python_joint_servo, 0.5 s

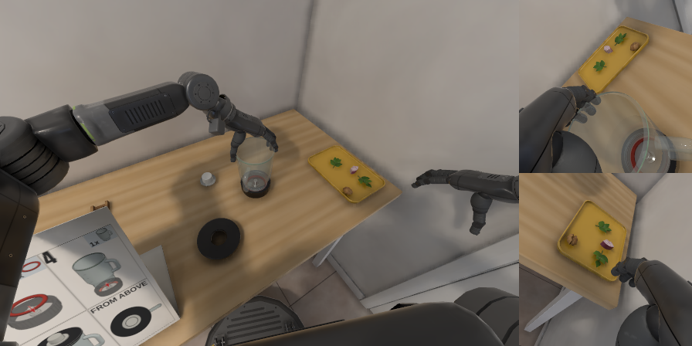R joints 126 127 -109 120 90 -74 -21, 245 -504 123, 0 0 -100, 96 27 0, 96, tips 15 -25 116, 21 119 116, 4 120 118, -12 119 114, -28 116 93. L joints 91 18 -89 82 105 -56 -23, 476 -64 156, -1 -1 -100, -13 99 -1, 96, tips 17 9 123, 21 -116 118, 4 -111 125, -12 -106 122, -28 -103 103. Torso joints 355. Base. Head -10 49. Camera 69 -16 544, 65 -11 -76, -17 -99 0
right.servo_j([2.195, 2.224, -1.897, 2.095, 1.570, -1.299, -0.368])
right.gripper.move(0.096)
right.move_thumb(0.015, -0.025, 0.116)
right.move_index(0.021, 0.119, 0.116)
right.move_middle(0.004, 0.120, 0.118)
right.move_ring(-0.012, 0.119, 0.114)
right.move_little(-0.028, 0.116, 0.093)
left.servo_j([1.596, 0.323, -1.555, 1.438, 1.828, -0.981, -0.394])
left.gripper.move(0.096)
left.move_thumb(0.017, 0.009, 0.123)
left.move_index(0.021, -0.116, 0.118)
left.move_middle(0.004, -0.111, 0.125)
left.move_ring(-0.012, -0.106, 0.122)
left.move_little(-0.028, -0.103, 0.103)
torso.move(0.355)
base.move(0.000, 0.000, 0.000)
head.move(-0.170, 0.850)

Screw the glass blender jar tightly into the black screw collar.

right.servo_j([2.195, 2.223, -1.900, 2.095, 1.569, -1.297, -0.367])
right.move_thumb(0.015, -0.025, 0.115)
right.move_index(0.021, 0.118, 0.116)
right.move_ring(-0.012, 0.120, 0.113)
right.move_little(-0.028, 0.117, 0.092)
left.servo_j([1.537, 0.281, -1.487, 1.319, 1.928, -1.103, -0.688])
left.gripper.move(0.092)
left.move_thumb(0.011, -0.022, 0.124)
left.move_index(0.019, -0.087, 0.126)
left.move_middle(0.006, -0.087, 0.127)
left.move_ring(-0.010, -0.098, 0.124)
left.move_little(-0.028, -0.104, 0.103)
